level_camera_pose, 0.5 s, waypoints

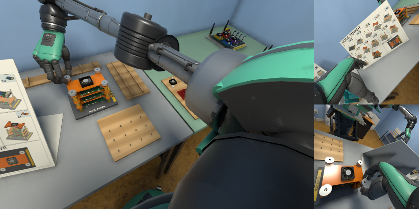R -276 363 391, -1 100 -3, -9 -3 -100, 27, tips 15 26 124, 24 68 125, 6 68 125, -10 41 64, -22 39 58. L -494 271 -116, 0 100 0, 29 0 -96, 96, tips 15 12 123, 21 -106 124, 4 -106 125, -13 -107 122, -28 -104 102. Base. Head -46 46. Camera 484, 7 78 63, 100 -10 0
R431591348499600497491497400027t500500500i500500500m500500500r500500500l500500500 L376568221500600500529500404096t500500500i500500500m500500500r500500500l500500500 B500500500 E500500

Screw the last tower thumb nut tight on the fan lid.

R431591348500600497491497400018t500505500i500496500m500495500r500500501l500500501 L376568221500600500530500404096 E501500
